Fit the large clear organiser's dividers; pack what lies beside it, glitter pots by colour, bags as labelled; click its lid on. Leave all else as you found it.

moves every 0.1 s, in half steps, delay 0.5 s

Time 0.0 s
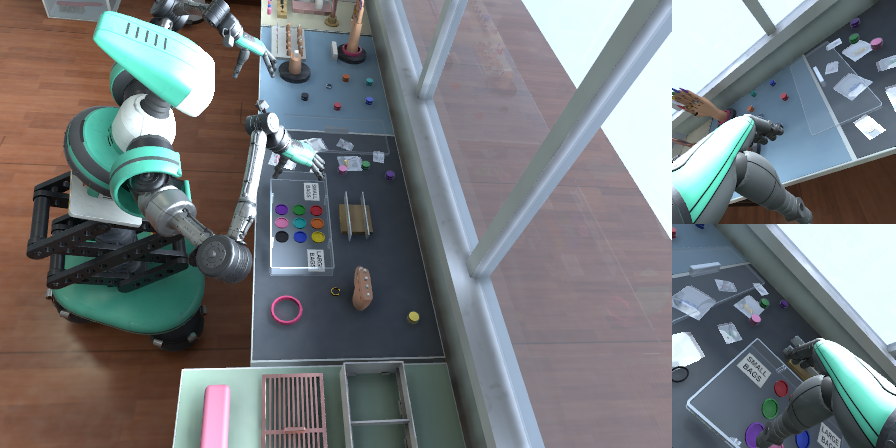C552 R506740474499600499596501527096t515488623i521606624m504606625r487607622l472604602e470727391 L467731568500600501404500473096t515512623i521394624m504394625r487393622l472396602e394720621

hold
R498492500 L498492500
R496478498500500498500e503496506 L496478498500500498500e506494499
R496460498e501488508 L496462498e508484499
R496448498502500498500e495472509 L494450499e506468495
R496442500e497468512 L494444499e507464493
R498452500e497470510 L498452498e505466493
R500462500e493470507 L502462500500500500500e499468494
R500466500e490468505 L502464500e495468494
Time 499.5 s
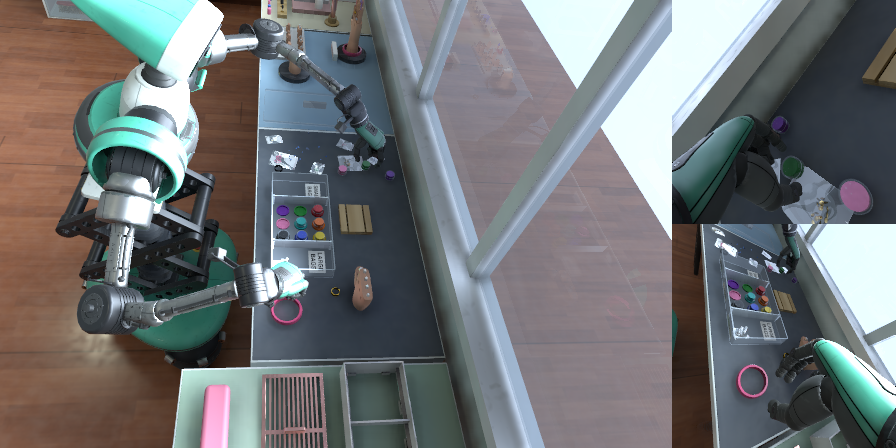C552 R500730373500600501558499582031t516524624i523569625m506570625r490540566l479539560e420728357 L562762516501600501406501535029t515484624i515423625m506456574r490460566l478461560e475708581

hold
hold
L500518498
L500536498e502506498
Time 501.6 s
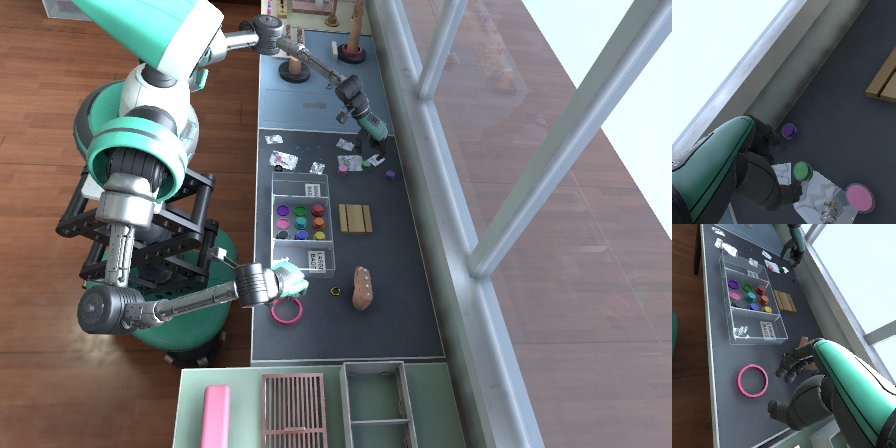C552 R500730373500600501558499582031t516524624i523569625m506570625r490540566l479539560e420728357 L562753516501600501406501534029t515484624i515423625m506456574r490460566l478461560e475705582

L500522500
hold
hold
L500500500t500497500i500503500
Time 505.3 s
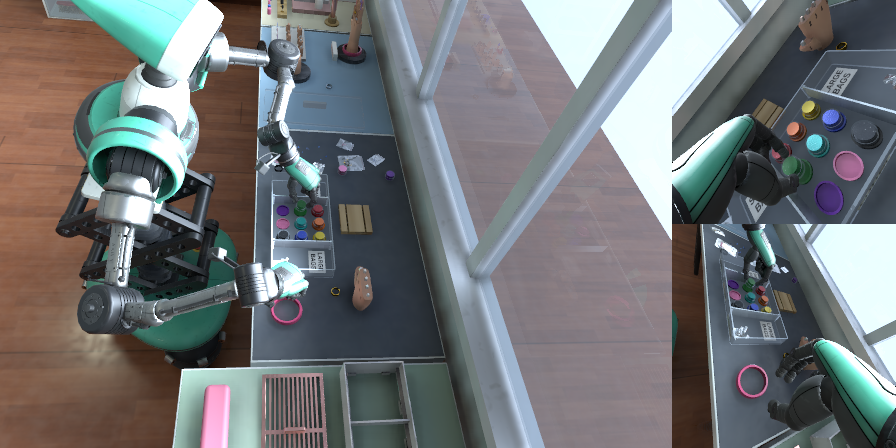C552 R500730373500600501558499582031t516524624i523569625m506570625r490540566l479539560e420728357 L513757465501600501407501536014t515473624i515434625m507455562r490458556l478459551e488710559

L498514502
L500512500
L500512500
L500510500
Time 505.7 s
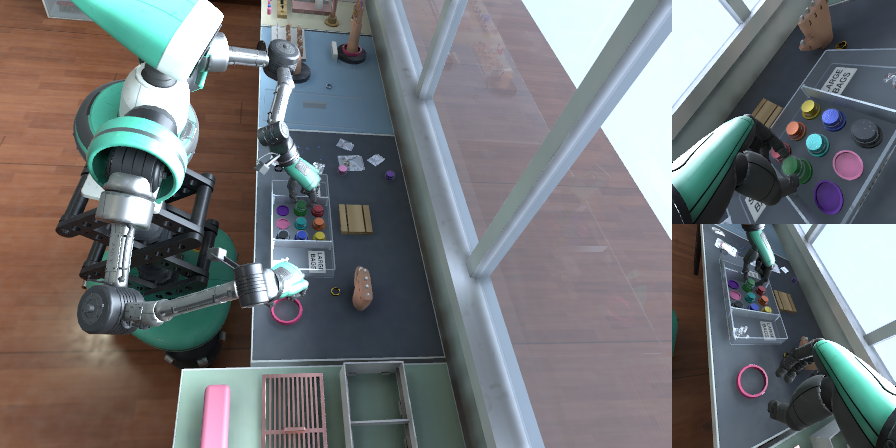C552 R500730373500600501558499582031t516524624i523569625m506570625r490540566l479539560e420728357 L512758465501600501407501536014t515473624i515434625m507455562r490458556l478459551e488711559

L500508500
hold
hold
hold
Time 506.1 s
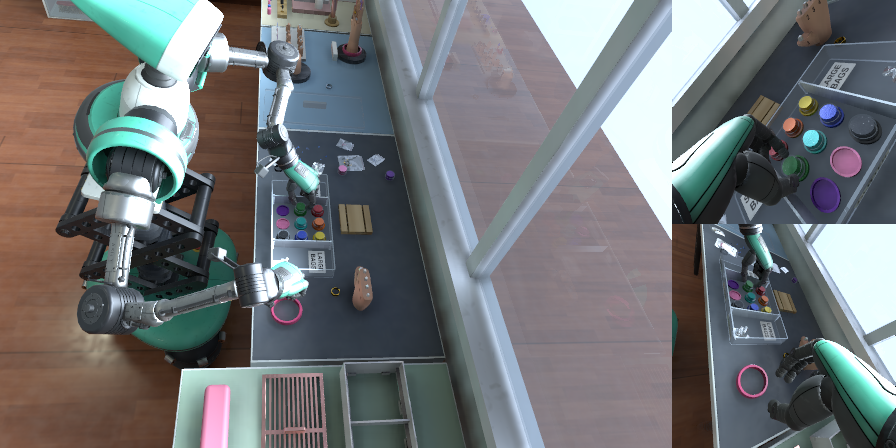C552 R500730373500600501558499582031t516524624i523569625m506570625r490540566l479539560e420728357 L512761465501600501407501536014t515473624i515434625m507455562r490458556l478459551e488712559

Lt501494499i501506499
Lt500500499i500501500
L500500500t500501500i500499500
Lt500501500i500498500e502492500
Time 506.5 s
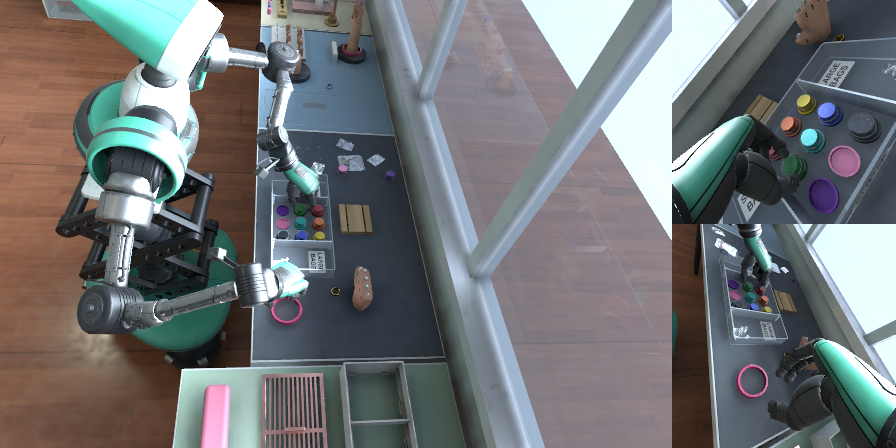C552 R500730373500600501558499582031t516524624i523569625m506570625r490540566l479539560e420728357 L512762465501600501407501536014t515474624i515434625m507455562r490458556l478459551e488713559

Lt500502500i500498500
Lt500502500i500497500
Lt500505500i500495500m500501504r500500503l500500502
Lt500504500m500502507r500501504l500501503
Lm500501508r500503505l501502506
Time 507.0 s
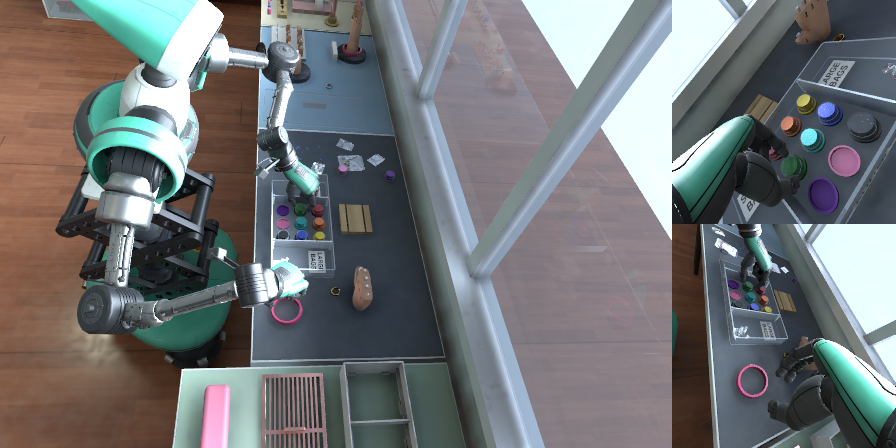C552 R500730373500600501558499582031t516524624i523569625m506570625r490540566l479539560e420728357 L512762465501600501407501536017t515476624i515432625m507455562r490458556l478459551e488712559

L498490502t500501500m500501507r500501506l500501504
L498474502m500500505
L507460511500504500500r500499503l500500502
L523450532500514500500r500500502
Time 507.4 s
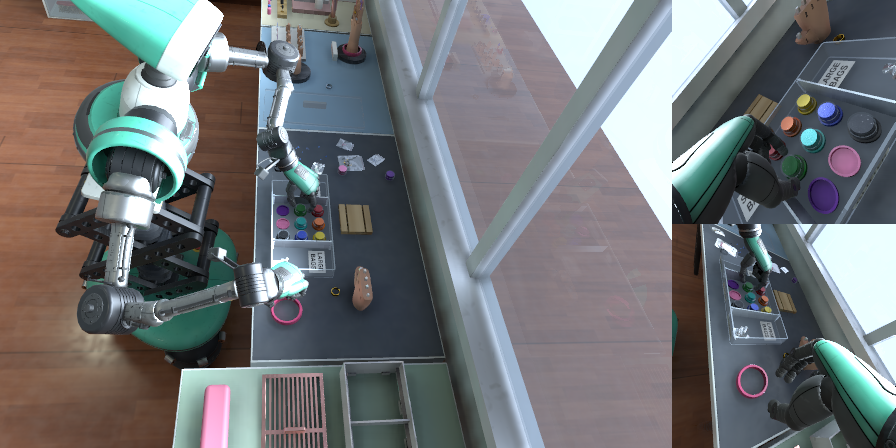C552 R500730373500600501558499582031t516524624i523569625m506570625r490540566l479539560e420727357 L512762465501600501407501536022t515479624i515428625m507455564r490458558l478459552e488712559

L537452555500522500500m500500501r500500502
L549464572500526500500l501500502
L556478581500526500500r500500501e455476577
L560486585500526500500e452480569
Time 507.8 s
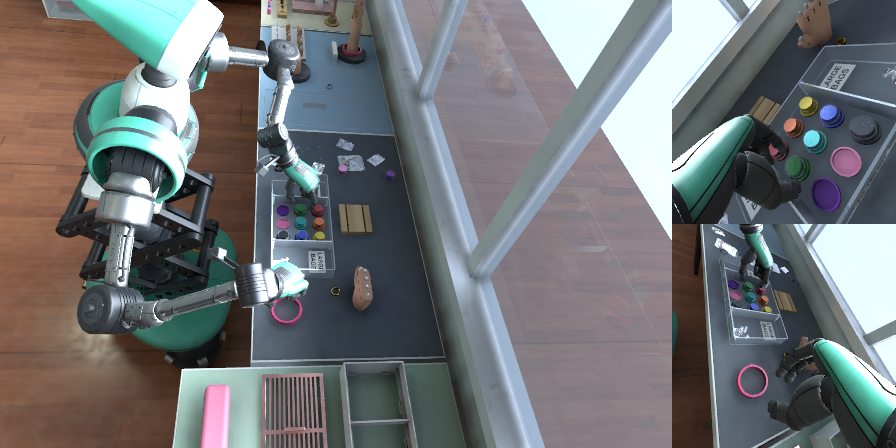C552 R500730373500600501558499582031t516524624i523569625m506570625r490540566l479539560e420728357 L512759465501600501407501537024t515481624i515427625m507457573r490460564l478460556e488711560

L560492587500526500500e455488556
L558498587500526500500e458492548
L558504585500526500500
L558508583500526500500
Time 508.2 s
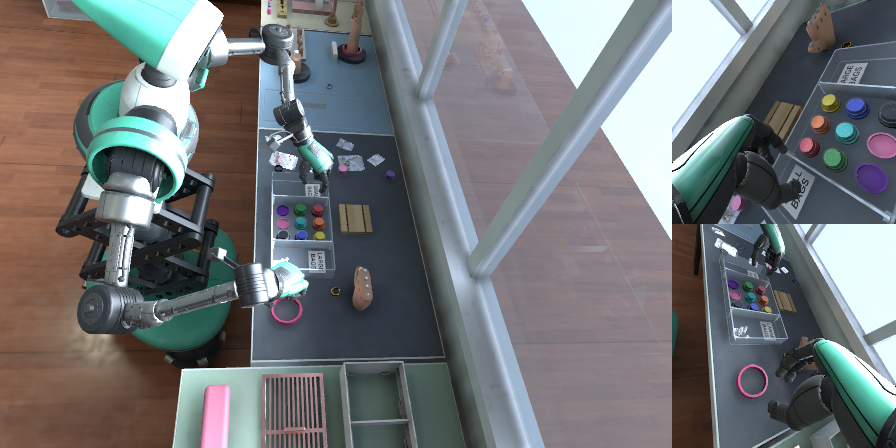C552 R500730373500600501558499582031t516524624i523569625m506570625r490540566l479539560e420728357 L521750477501600501414501551024t515481624i515427625m507457574r490459566l479461559e483706571

L549518570500522500500
L532524545500516498500
L516522523500510498500
hold
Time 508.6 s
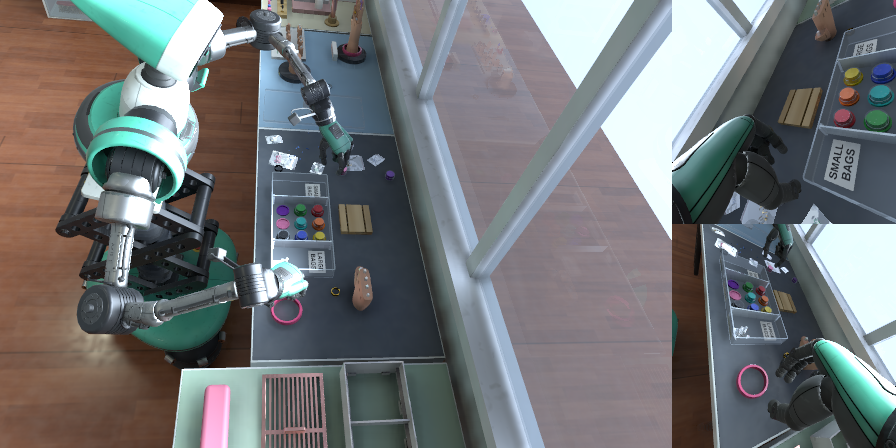C552 R500730373500600501558499581031t516524624i523569625m506570625r490540566l479539560e420728357 L533749496501600501425500567024t515481624i515427625m507457574r490460566l479460559e474703584

L500502502502500500500
hold
hold
L500518498t500503500i499496500
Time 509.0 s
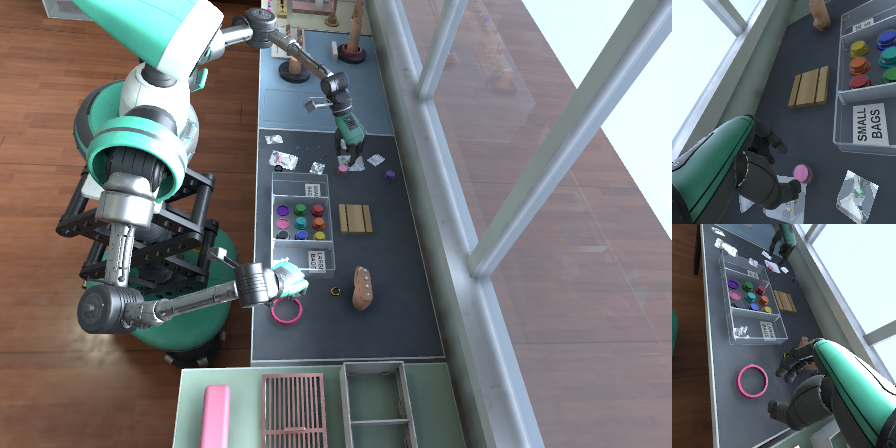C552 R500730373500600501558499582031t516524624i523569625m506570625r490540566l479539560e420728357 L542753508501600500436501577024t515481624i515427625m507457574r490460566l479460559e469704588

L502536498
L500542498i500497500
L500536500
L500522500
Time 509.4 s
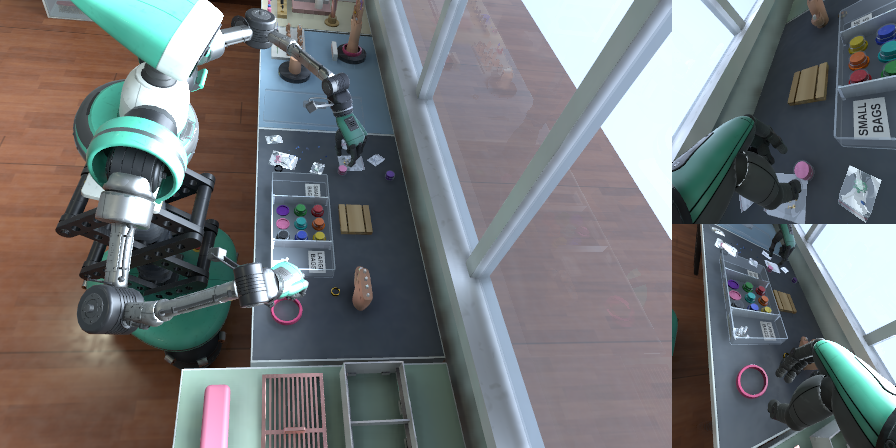C552 R500730373500600501558499582031t516524624i523569625m506570625r490540566l479539560e420728357 L543754509501600501436500577024t515481624i515427625m507457574r490460566l479460559e469704588

L500508500
hold
hold
Lt501496500i500503500
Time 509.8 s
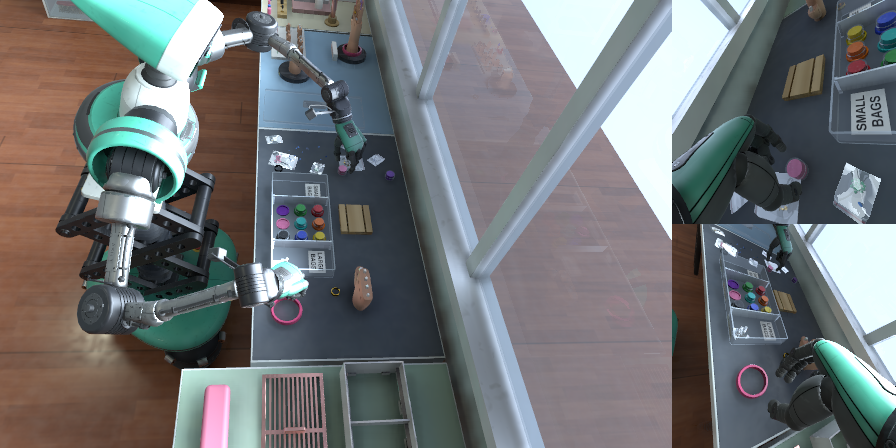C552 R500730373500600501558499582031t516524624i523569625m506570625r490540566l479539560e420728357 L543761508501600501436500577028t515483624i515423625m507457574r490460566l479460559e470707587

L500500500t501494500i500505500
Lt500494500
Lt500496500i500505500
Lt500496500i500505500
Lt500496500i500505500
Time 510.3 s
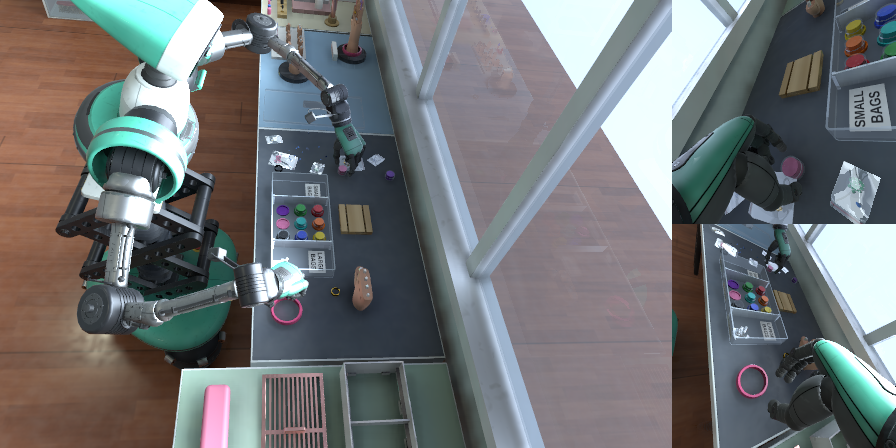C552 R500730373500600501558499582031t516524624i523569625m506570625r490540566l479539560e420728357 L543763508501600501436500577028t515483624i515423625m507457574r490460566l479460559e470708587

Lt500496500i500505500
Lt500496500i500505500
L498496500t500499500i500502500
L498480500t500495499i500505499m500500499r500500499l500500499
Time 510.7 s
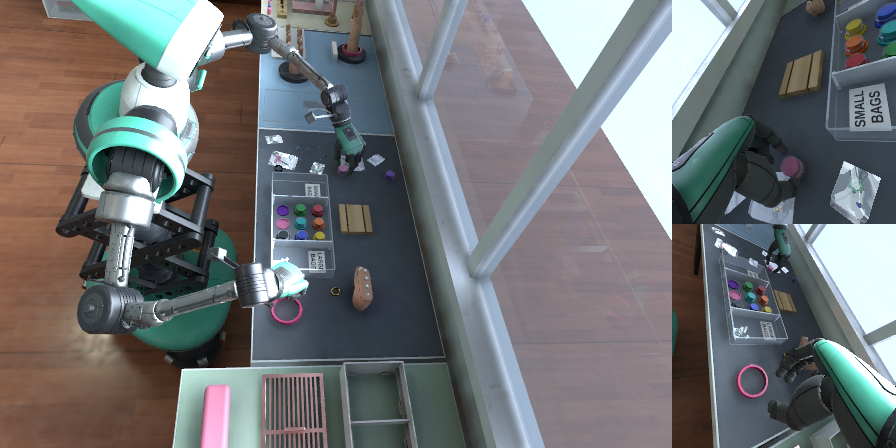C552 R500730373500600501558499582031t516524624i523569625m506570625r490540566l479539560e420728357 L543763508501600501436500577019t515477624i515430625m507457574r490460566l479460559e470708587

L495462494t500491497i501509497m500500497r500500497l500500497e502480502
L479446470500502500500t501488497i502511497
L459442444500504500500t501489497m500500497r500500497
L444454423500506500500t501488497i501512497m500500497r500500497l501499498
L438468413i501512497m500500497l501499498
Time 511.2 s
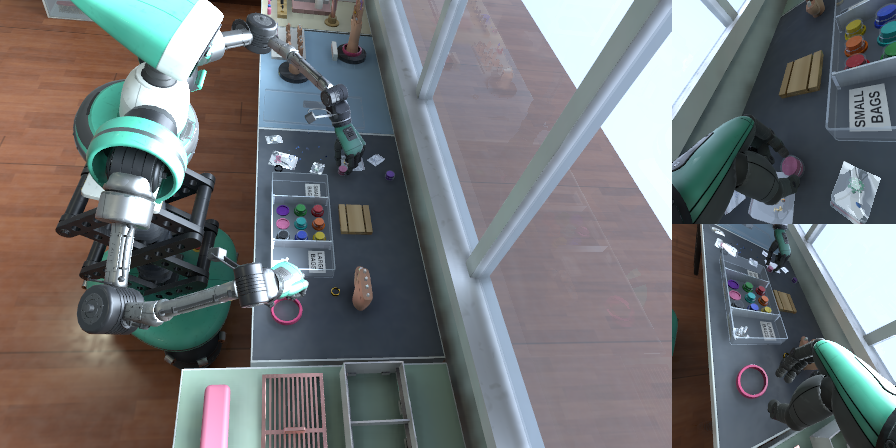C552 R500730373500600501558499582031t516524624i523569625m506570625r490540566l479539560e420728357 L543762508501600501436500577015t515474625i515433626m507457574r490460566l479460559e470708587

L433482410500504500500m500500497r500500497l501499498
L431490410500504500500m500500497r500500497l500500498e533496465
L431496410500506500500e536496456
L433500408m500500497r500499497l500500498e539502448
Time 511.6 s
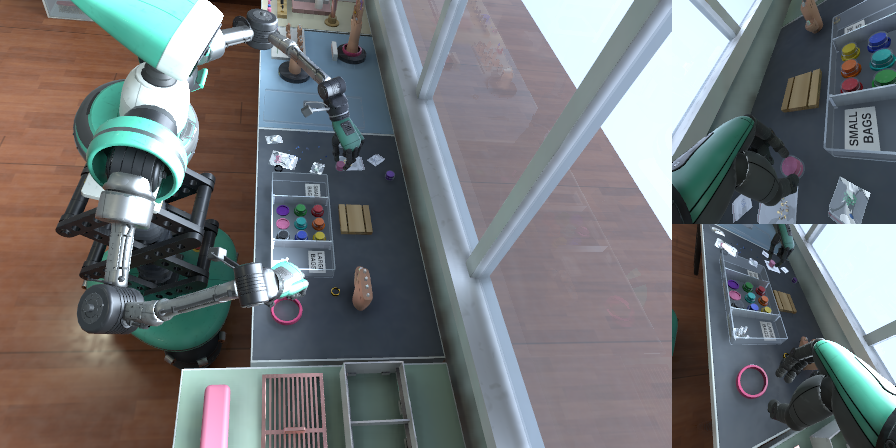C552 R500730373500600501558499582031t516524624i523569625m506570625r490540566l479539560e420727357 L538753502501600501437500578013t515473624i516434625m507457571r490460563l479460557e471704587

L433506408498504502500e541508442
L431514410498504502500
L434520414500504500500m500499498r499499498l500499499
L438526419500504500500
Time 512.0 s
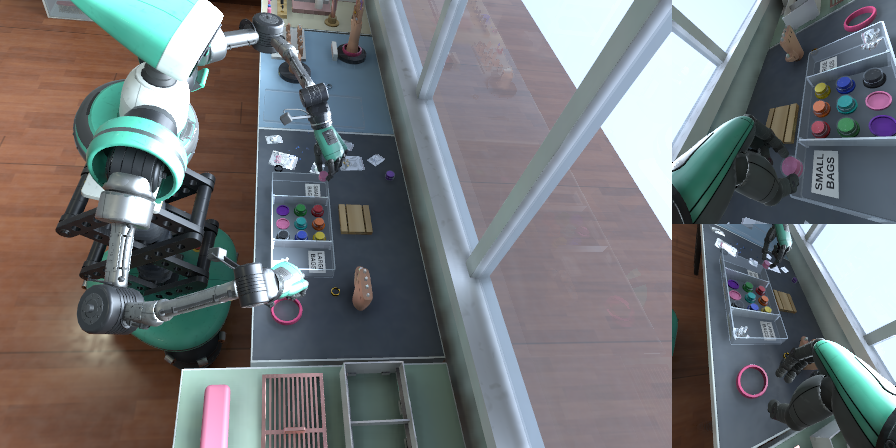C552 R500730373500600501558499582031t516524624i523569625m506570625r490540566l479539560e420727357 L525748484502600501440500580013t515473624i515434625m507456567r490460560l479459554e477703581

L457534444500504500500
L477536470r500498499
L491524491
hold
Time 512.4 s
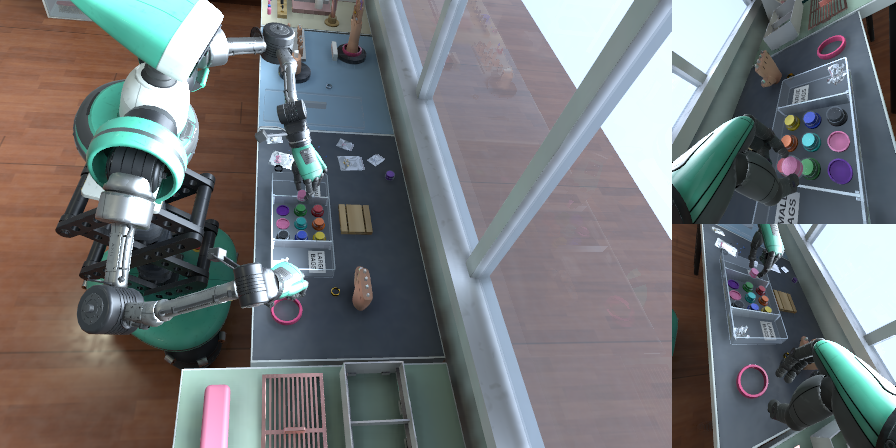C552 R500730373500600501558499582031t516524624i523569625m506570625r490540566l479539560e420728357 L508750462501600501442500582013t515473624i515434625m507456565r490459557l479459552e487705564

hold
hold
L500508500
L500518502
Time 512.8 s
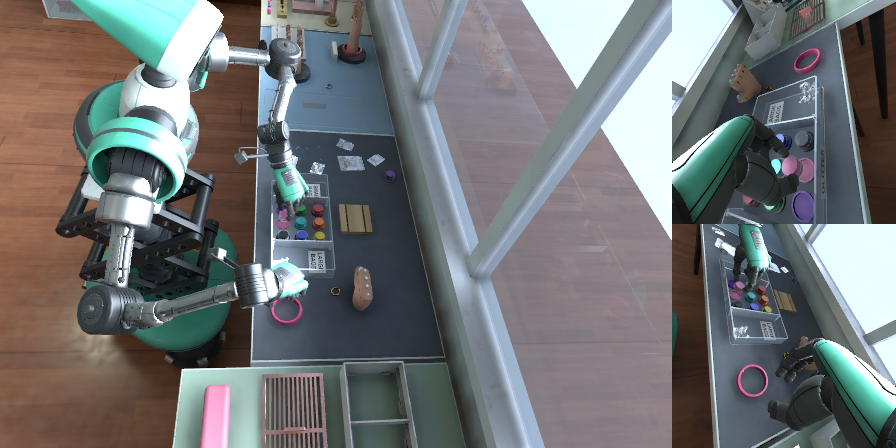C552 R500730373500600501558499582031t516524624i523569625m506570625r490540566l479539560e420728357 L501757452501600501444500583013t515473624i515434625m507455563r490458556l478458551e489709557

L500518502
L500514502
L500512500e500500500
L500510500e500498500
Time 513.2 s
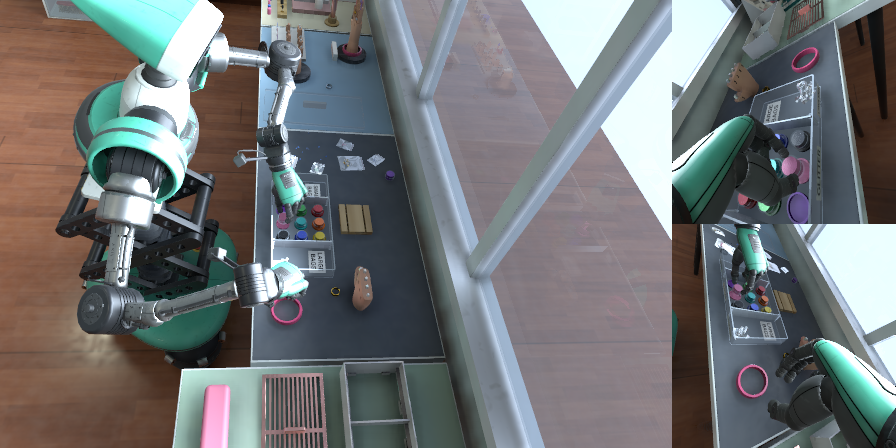C552 R500730373500600501558499582031t516524624i523569625m506570625r490540566l479539560e420728357 L501758451502600501444500583013t515473624i515434625m507455563r490457556l478458551e489710557

L500506500
hold
hold
Lt501491499i501509498
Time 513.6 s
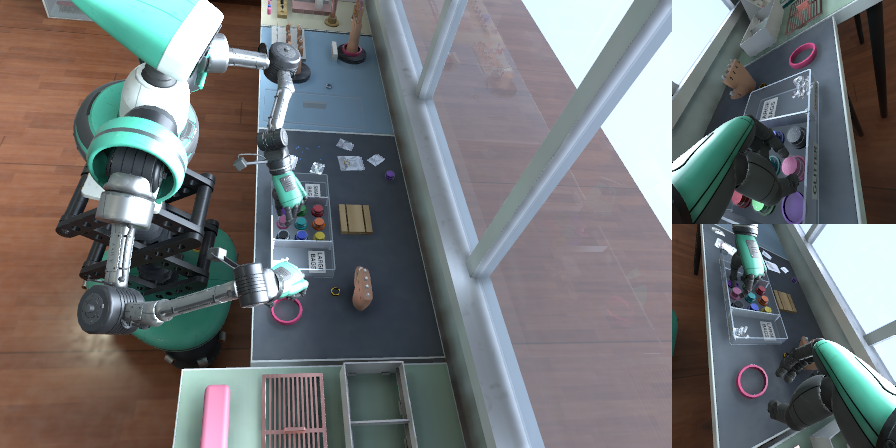C552 R500730373500600501558499582031t516524624i523569625m506570625r490540566l479539560e420728357 L501762452501600501444500583013t515473624i515434625m507455563r490457556l478458551e489711557

L500500500t500497499i500503499
Lt500501500i500499500
Li500498500
Lt500502500i500498500
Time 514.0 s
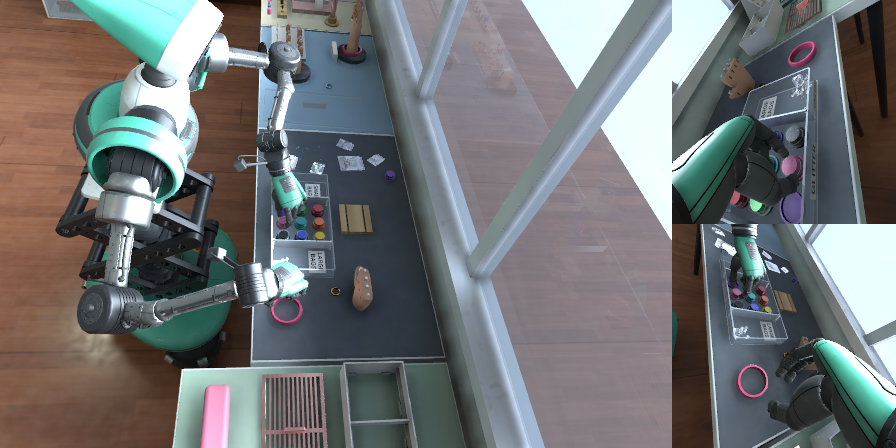C552 R500730373500600501558499582031t516524624i523569625m506570625r490540566l479539560e420728357 L501762452502600501444500583013t515473624i515434625m507455563r490457556l478458551e489711557

Lt500502500i500498500
Lt500505500i500494500m500500502r500501501l500501501
Li500495500m500501506r500501502l500502504
Lm500502507r500502506l500501503
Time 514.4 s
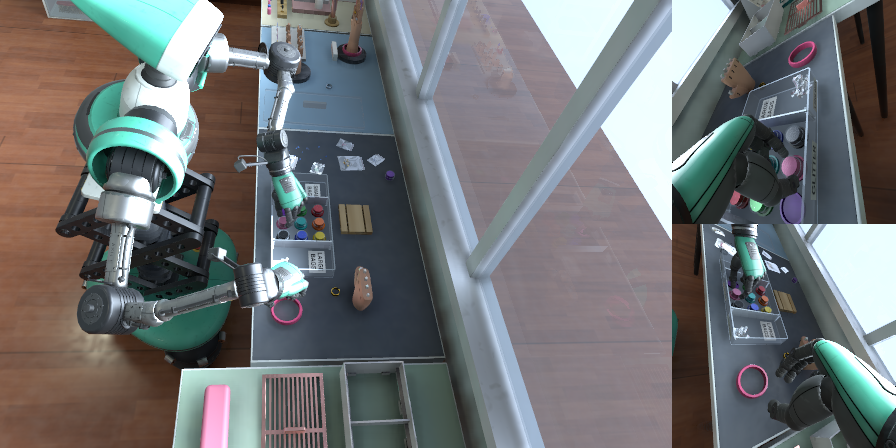C552 R500730373500600501558499582031t516524624i523569625m506570625r490540566l479539560e420728357 L501762452502600501444500583016t515475624i515433625m507455563r490457556l478458551e489711557

L500496500t500502500m500501507r500501504l501502504
L500480502500498500500t500502500i500499500m499500505r500502506l501501504
L509464507500496500500m499499504r500501505l501501504
L537464527500486500500i500499500
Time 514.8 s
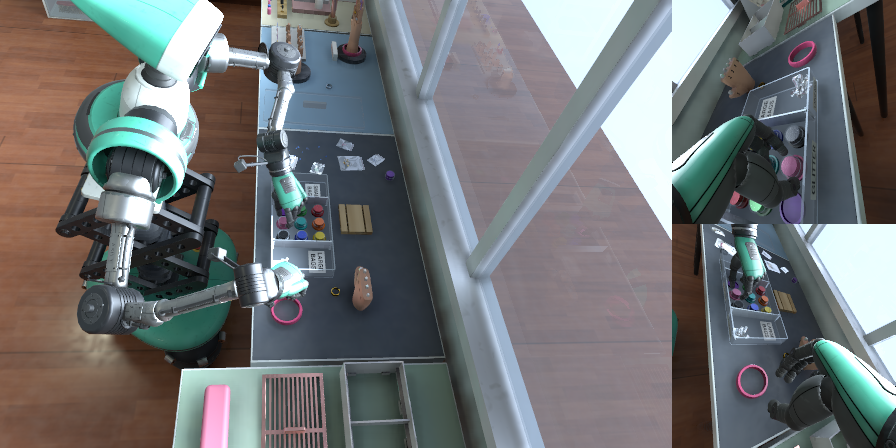C552 R500730373500600501558499582031t516524624i523569625m506570625r490540566l479539560e420728357 L501762452501600501444500583022t515479624i515427625m507456565r490458557l478459552e489711557

L565470548500476500500
L584476560500472500500r500500501l500500501e486482540
L590480564500470500500e485482538
L590484564500468500500e487486531
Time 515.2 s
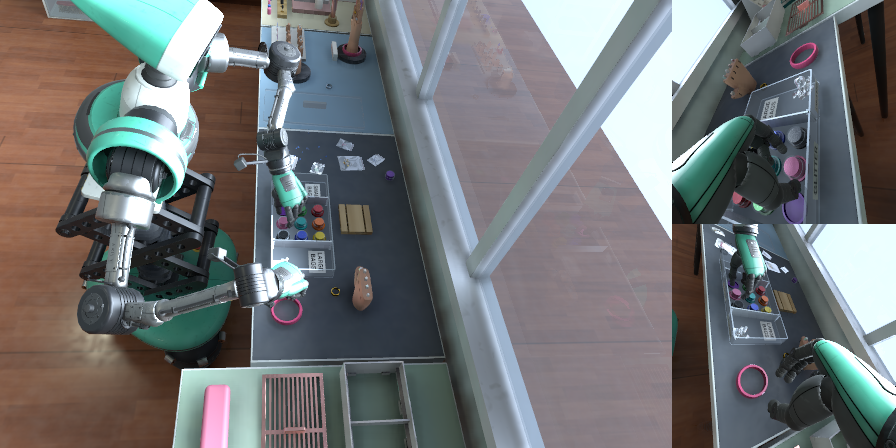C552 R500730373500600501558499582031t516524624i523569625m506570625r490540566l479539560e420728357 L501760452501600501444500583024t515481624i515426625m506457572r490460563l479461557e489711557

L590486564500468500500e489492527
L590486564500468498500e492490521
L593488566500468498500e493490515
L591490566500470500500e495492509
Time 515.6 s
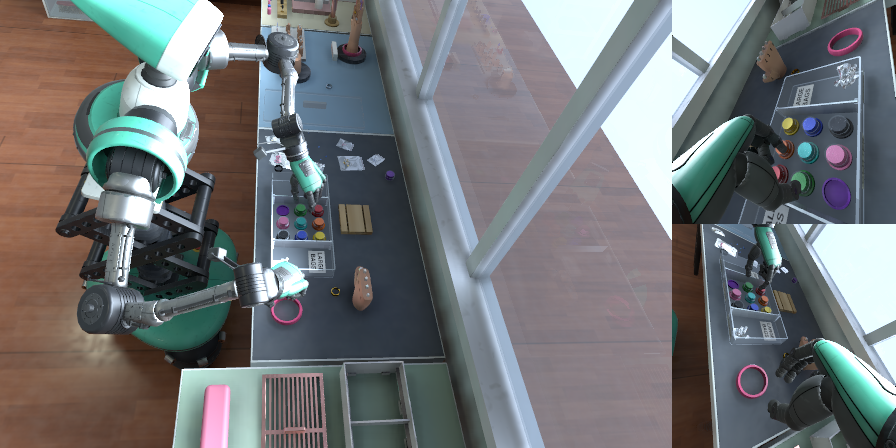C552 R500730373500600501558499582031t516524624i523569625m506570625r490540566l479539560e420727357 L515754462501600501430500572026t515481624i515425625m506456574r490460565l479461559e487707563

L590490564500470500500e498492502
L590494564500468500500e504494496
L590494564500468498500
L590496564500468498500
